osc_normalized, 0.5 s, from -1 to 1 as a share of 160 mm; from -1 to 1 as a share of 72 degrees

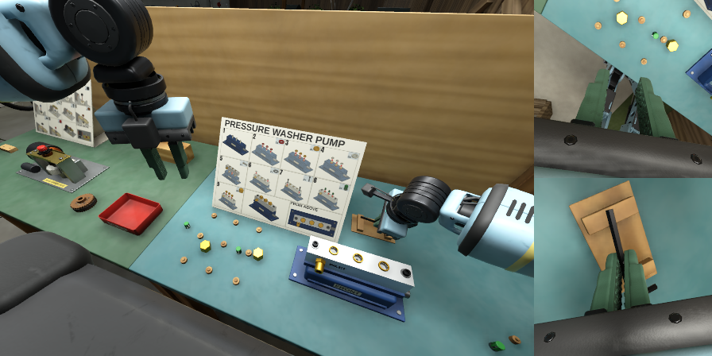R 585 -165 54, 38 4 -92, 92 -12 37, 5. L 351 277 314, 0 0 -100, 42 -91 0, 28. Base. Camera 156 28 546, 69 25 -68, 34 -94 0

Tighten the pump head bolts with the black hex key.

[0.021, 0.010, -0.083, 0.000, -0.094, 0.083, 1.00, 0.000, 0.000, 0.000, 0.000, 0.000, 0.000, 0.48, 0.000, 0.000, 0.000]
